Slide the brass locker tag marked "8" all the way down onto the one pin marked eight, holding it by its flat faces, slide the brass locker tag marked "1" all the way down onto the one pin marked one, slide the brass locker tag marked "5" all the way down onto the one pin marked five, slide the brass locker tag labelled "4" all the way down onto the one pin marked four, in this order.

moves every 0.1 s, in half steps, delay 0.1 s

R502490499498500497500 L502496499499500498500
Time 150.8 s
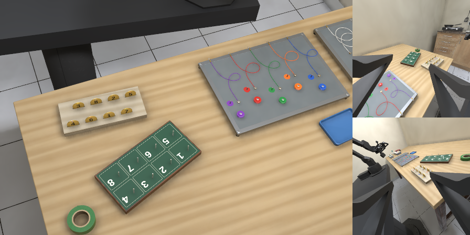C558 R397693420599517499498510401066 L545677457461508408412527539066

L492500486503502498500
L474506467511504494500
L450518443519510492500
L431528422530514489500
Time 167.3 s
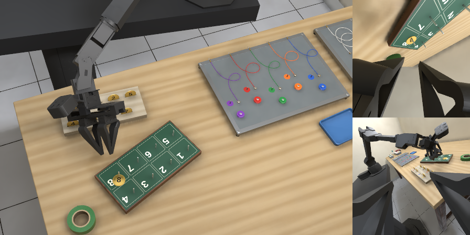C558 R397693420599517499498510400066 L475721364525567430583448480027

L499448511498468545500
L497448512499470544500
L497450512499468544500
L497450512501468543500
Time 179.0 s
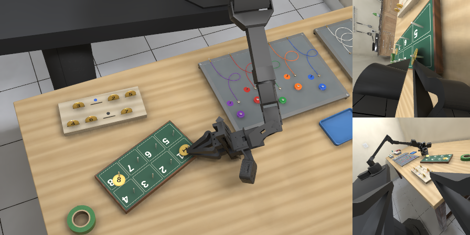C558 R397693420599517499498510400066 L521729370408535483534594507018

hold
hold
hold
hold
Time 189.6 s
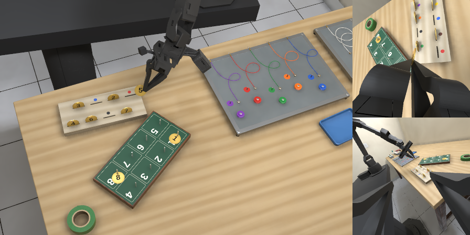C558 R397693420599517499498510400066 L494718406458576451496553585001

L534494463456506499500
L534498463459504499500
L533496464457506501500
L533494464456506499500
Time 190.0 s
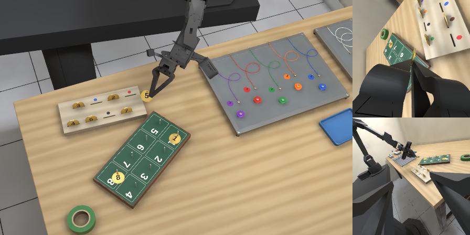C558 R397693420599517499498510400066 L499718401456564437508573568001

L535494460453508499500
L535496454453508496500
L534506450458510498500
L532518450465508497500
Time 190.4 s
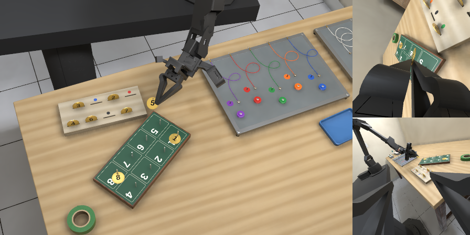C558 R397693420599517499498510400066 L504719396453548426516587546001

L524522450
L518520458484502500500
L509508470
hold
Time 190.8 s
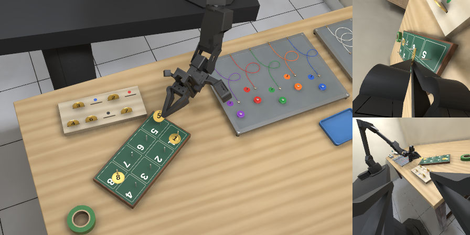C558 R397693420599517499498510400066 L508724390451539422519592534001

hold
L502486486
hold
L501488489
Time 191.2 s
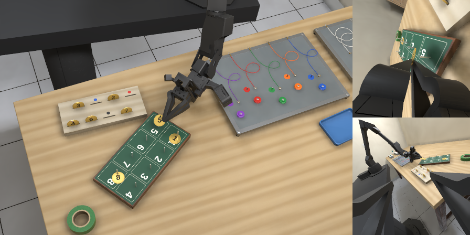C558 R397693420599517499498510400066 L509726388451538422519592533001

L499494488
L496502488
L496500488
hold
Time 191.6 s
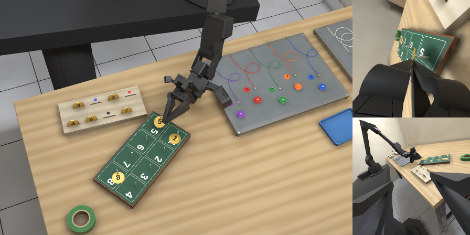C558 R397693420599517499498510400066 L509728388451538421519592533001

hold
hold
L496494488
L496502488
hold
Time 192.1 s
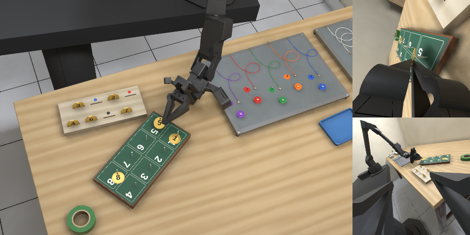C558 R397693420599517499498510400066 L509728388451538421519592534001

hold
hold
hold
L495486491494500502510
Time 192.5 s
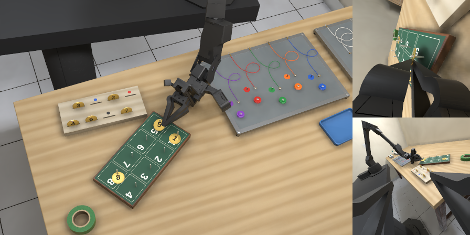C558 R397693420599517499498510400066 L509730388451538421519592534001

L495486491494500502507
hold
L495486491
L495486491496502501520
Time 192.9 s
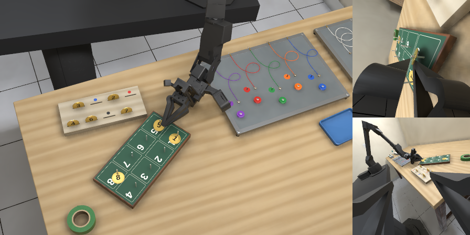C558 R397693420599517499498510400066 L509730388451538421518593533006

hold
hold
hold
hold
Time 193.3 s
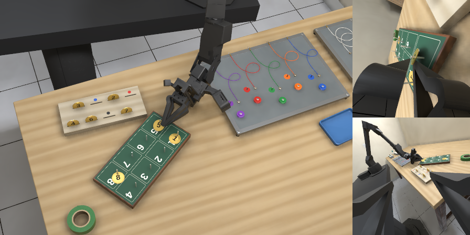C558 R397693420599517499498510400066 L508730388451538421518593533014

hold
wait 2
L504474502494500499500
L510462513492502499492
L508450519493500501500
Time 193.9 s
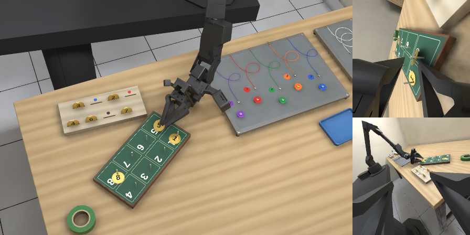C558 R397693420599517499498510400066 L509731388451538422518592534026

L500436516
L488432501
L480440488
L480452485493500501500
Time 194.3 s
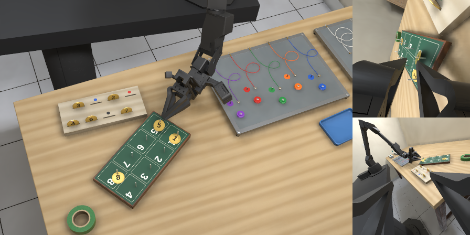C558 R397693420599517499498510400066 L509726391451537421518593533018

L488460484
hold
hold
L497476490
L495488494
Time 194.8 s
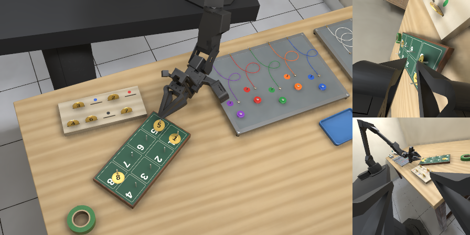C558 R397693420599517499498510400066 L507725391451538422518592534018

L495492497
hold
hold
hold
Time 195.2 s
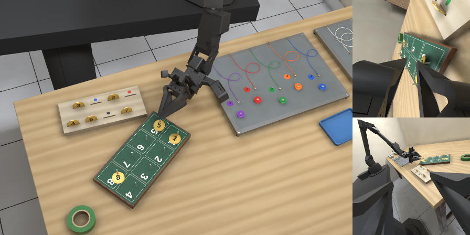C558 R397693420599517499498510400066 L507725391451536420518593531018

L498496501
hold
L501496502
hold
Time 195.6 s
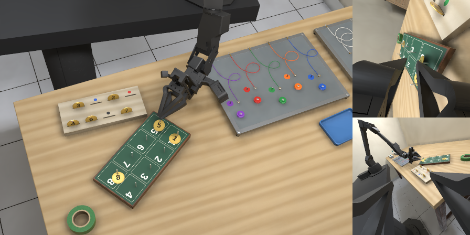C558 R397693420599517499498510400066 L507725391451536420518593531018

hold
L502494499
hold
L503498495
L504504489
L506510488
L504510486
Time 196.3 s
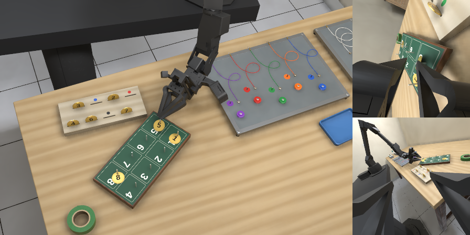C558 R397693420599517499498510400066 L507727391451537421518593532018

L503502488
hold
hold
hold
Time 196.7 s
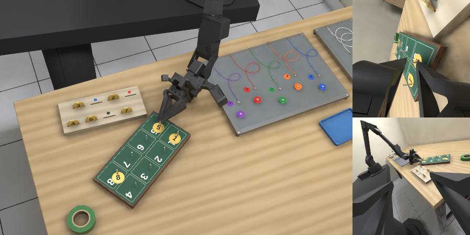C558 R397693420599517499498510400066 L507730391451537421518593532018

L509470505493500501500
L512452521492500499500
L500422536494502502500
L479392535497502505509
L461394521505506516500
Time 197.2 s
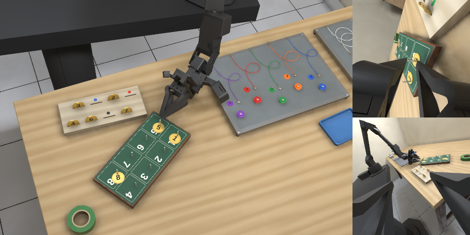C558 R397693420599517499498510400066 L508728394451537421518593532018

L448416508513510526500
L450452498521512530500
L454474490525514531500
L454482488526516530500
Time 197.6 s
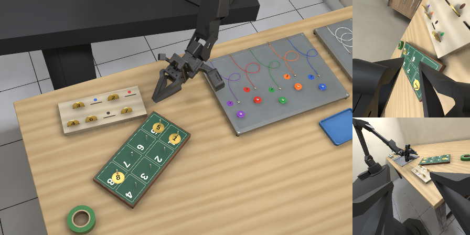C558 R397693420599517499498510400066 L501717398442538427505590543027

L453488489531516529500
L453490489532516528500
L452486487533516525500
L447484488535516521500
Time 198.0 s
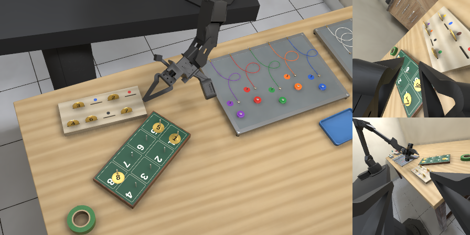C558 R397693420599517499498510400066 L495717397432539438493581558027

L446484489536516517500
L446484489538516513500
L447486491540516509500
L447486491541514503500
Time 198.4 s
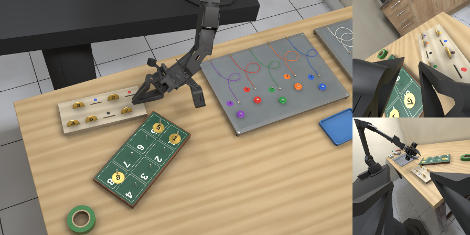C558 R397693420599517499498510400066 L487716396424543452488563577027

L447486491542512498500
L444486491541508493500
L444486491540506489500
L445488492538502483500
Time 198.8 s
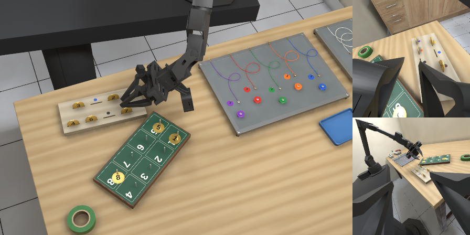C558 R397693420599517499498510400066 L479716395421553469491539591027

L447488491537498479500
L447488491534494476500
L447490488530490474500
L447490488526486472500
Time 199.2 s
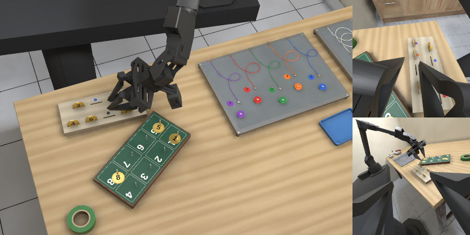C558 R397693420599517499498510400066 L471717394427566483490515598027

L449490487522482470500
L449492487516476469500
L449496487514474469500
L440510486507476474500
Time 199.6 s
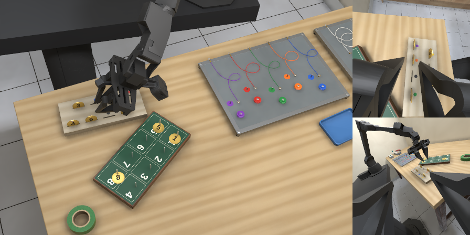C558 R397693420599517499498510400066 L464718393441580488479500598027

L434522484502482480500
L438526486499490488500
L448522485
L468508485
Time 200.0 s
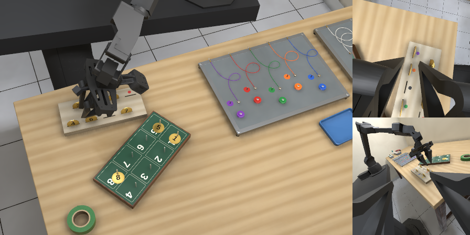C558 R397693420599517499498510400066 L455723393453588487467497594027

L483494485
hold
hold
L493498495
